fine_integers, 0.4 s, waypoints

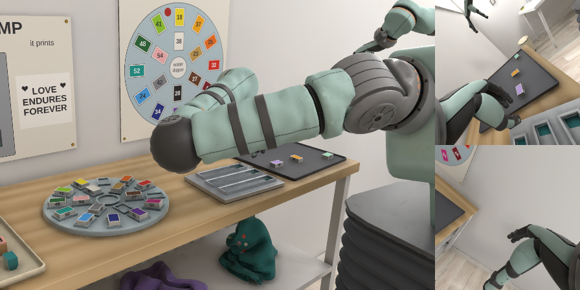R 506 -268 1009, 0 0 -100, 100 0 0, 81, tips 13 -10 103, 18 89 104, 3 90 105. L 446 150 855, 1 -3 -100, -42 91 -3, 25, tips 13 -21 105, 18 -59 105, 4 -58 105. Base. Camera -345 805 1199, 79 -53 -31, -55 -84 5
50593,-26821,100881,-22209,-22184,19,8060,1260,-1034,10330,1784,8898,10428,338,8962,10528,44638,14985,85471,-6799,30602,-526,2470,1299,-2083,10457,1806,-5854,10546,392,-5772,10497,0,0,0

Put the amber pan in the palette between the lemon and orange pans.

50596,-26892,100911,-22189,-22177,-13,8060,1258,-1031,10331,1785,8896,10429,337,8961,10529,44985,1854,85138,-2568,31251,-694,2469,1292,-2038,10458,1802,-5817,10544,393,-5773,10455,12,-7,-2
